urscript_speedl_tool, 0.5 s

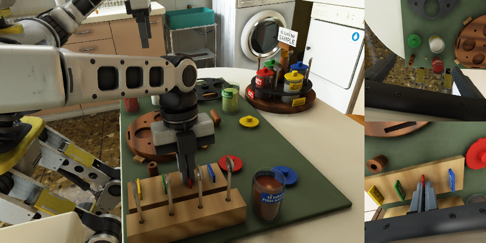R -18 354 354, 3 99 -14, 97 0 23, 3. L -127 176 778, 0 100 0, 5 0 -100, 110. Base. Camera 400, -4 53 84, 100 8 0

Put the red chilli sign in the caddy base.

speedl(in_tool([-0.004, -0.002, -0.055, 0.00, 0.00, 0.00]), a=5) # right
rq_move(254) # right
speedl(in_tool([0.000, 0.000, 0.000, 0.00, 0.00, 0.00]), a=5) # left
rq_move(0) # left
set_base([0.000, 0.000, 0.000])
